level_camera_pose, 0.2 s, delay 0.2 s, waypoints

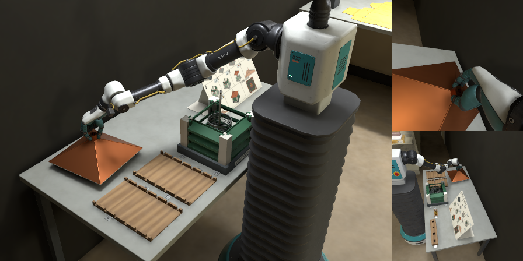R -412 1098 1483, 0 100 0, -99 0 -13, 17, tips 14 32 124, 24 62 125, 7 65 125, -10 41 57, -21 41 52. Base. Camera 1222, 0 58 81, 100 -1 0
R397774621500600500401500487017t500500500i500500500m500500500r500500500l500500500 B500500500

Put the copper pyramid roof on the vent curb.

R397768621500600500401500486003t506539480i497481493m498479490r499502498l500501499
